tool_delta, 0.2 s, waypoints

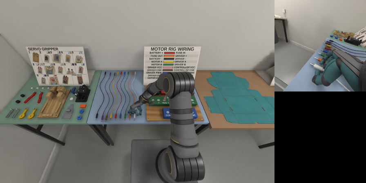R -13 693 333, 0 86 -51, -100 0 0, 12, tips 14 22 91, 14 57 92, 5 37 62. Base. Head 0 52. Camera 702, 0 79 62, 100 0 0

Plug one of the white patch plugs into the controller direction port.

R499496505500500500500t500500500i500500500m500500500 B500500500
